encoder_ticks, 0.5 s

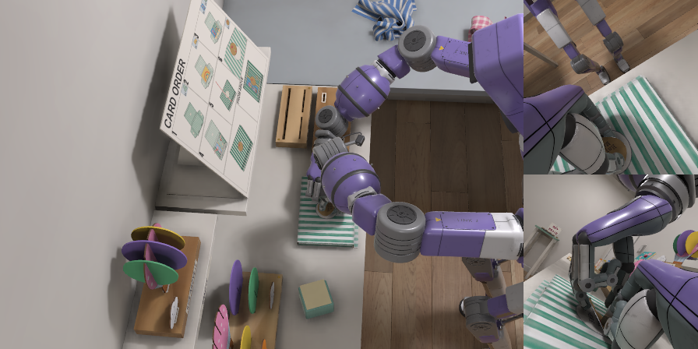R joints 106 36 -106 73 6 42 64, 564 -10 30, 9 64 -77, 12 76 64, 0, tips 21 44 80, 17 47 124, 6 44 74, -10 40 66. L joints 128 11 -112 77 -72 74 66, 543 7 42, 50 4 -86, 86 6 50, 7, tips 15 -31 124, 15 -64 124, 7 -43 72, -10 -40 65. Torso joints 363. Base. Camera 475 878 1596, 14 -52 -84, -99 -11 -9
3251,2461,844,2876,2119,2521,2772,0,21,44,80,17,47,124,6,44,74,-10,40,66,3501,2169,770,2928,1229,2888,2796,7,15,-31,124,15,-64,124,7,-43,72,-10,-40,65,363,0,0,2048

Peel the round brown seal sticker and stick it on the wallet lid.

3249,2458,842,2870,2117,2522,2771,0,22,44,80,17,44,122,6,44,74,-10,40,66,3501,2169,770,2926,1230,2889,2795,9,15,-31,124,14,-66,126,6,-44,74,-10,-40,65,363,0,0,2048
